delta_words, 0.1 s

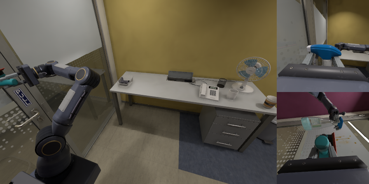R -680 258 494, -66 0 -75, 0 -100 0, 30. L -780 151 314, 10 1 99, 99 11 -10, 57. Base. Camera 1607, -3 58 81, 100 6 0

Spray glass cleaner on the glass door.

R right 0 tipaway 0 close 30 L right 1 down 18 near 1 tipaway 0 close 1 B500500500
